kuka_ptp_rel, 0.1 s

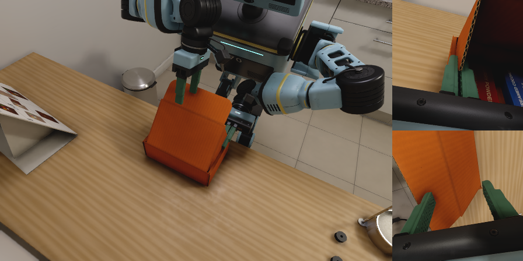R joints 149 13 -82 82 -84 100 -20, 556 -25 1041, 28 1 -96, 96 0 28, 70. L joints 146 24 -124 133 -164 94 123, 557 102 896, 97 -1 -23, -1 -100 0, 2. Torso joints 273. Base. Camera 965 204 1474, -56 -27 -78, -47 88 4

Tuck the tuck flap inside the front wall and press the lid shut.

R: PTP_REL {A1 -0.63, A2 0.86, A3 -0.36, A4 2.72, A5 -0.88, A6 -0.99, A7 1.69}
R: GRIP(70.2)
L: GRIP(0.0)
